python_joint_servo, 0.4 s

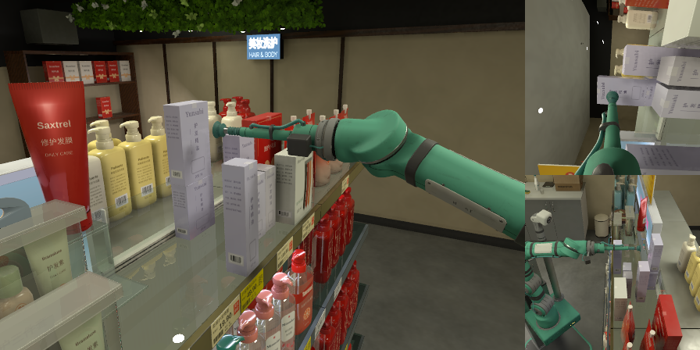R joints -26 -11 -5 89 44 30 21, 545 349 1527, 70 71 0, 16 -16 -97, 40. Torso joints 431. Camera -137 479 1652, 91 -29 -30, -31 -95 -1
arm.servo_j([-0.447, -0.192, -0.089, 1.559, 0.762, 0.520, 0.370])
arm.gripper.move(0.040)
torso.move(0.431)

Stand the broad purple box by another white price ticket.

arm.servo_j([-0.488, -0.135, -0.093, 1.507, 0.692, 0.478, 0.454])
arm.gripper.move(0.000)
